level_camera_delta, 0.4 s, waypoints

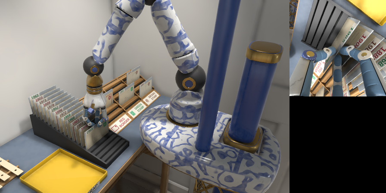R -181 575 826, -3 100 1, -87 -3 49, 11, tips 0 -14 146, 11 7 146, -12 7 146. Base. Camera 704, 2 47 88, 100 -3 0

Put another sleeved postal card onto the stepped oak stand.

R503506498500500500489t500506501i495497501m505497501 B500500500
